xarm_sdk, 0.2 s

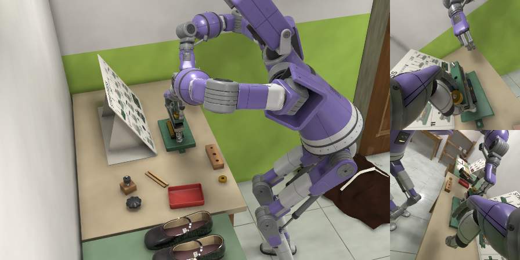R 420 -220 142, 0 0 -100, 0 100 0, 49, tips 15 15 124, 24 79 126, 7 79 126, -10 40 66. L 464 26 157, 0 0 -100, -47 88 0, 40, tips 15 -20 124, 24 -74 126, 7 -74 125, -10 -40 66. Base. Camera 335 1490 1155, 4 -80 -59, -100 -2 -3
right.set_servo_cartesian([420.3, -220.3, 141.7, -179.8, 0.0, -179.8])
right.set_gripper_position(435)
right.move_thumb(15.3, 14.9, 124.4)
right.move_index(24.2, 78.9, 125.5)
right.move_middle(6.7, 79.2, 125.8)
right.move_ring(-10.0, 40.4, 66.1)
left.set_servo_cartesian([464.0, 25.5, 156.6, 179.7, 0.0, -152.1])
left.set_gripper_position(350)
left.move_thumb(15.2, -19.5, 124.4)
left.move_index(23.7, -74.3, 125.8)
left.move_middle(6.6, -73.8, 125.5)
left.move_ring(-9.9, -40.4, 66.1)
base.move(0.0, 0.0, 0.0)

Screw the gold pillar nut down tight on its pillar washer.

right.set_servo_cartesian([420.4, -220.4, 141.9, -179.8, 0.0, -179.8])
right.move_thumb(15.3, 15.0, 124.4)
right.move_index(24.2, 79.4, 125.5)
right.move_middle(6.7, 79.8, 125.8)
right.move_ring(-9.9, 40.2, 65.3)
left.set_servo_cartesian([463.1, 26.0, 156.6, 179.7, 0.0, -136.1])
left.set_gripper_position(348)
left.move_thumb(15.4, -20.2, 124.3)
left.move_index(23.8, -74.8, 125.8)
left.move_ring(-9.9, -40.4, 66.2)
base.move(0.0, 0.1, 0.0)
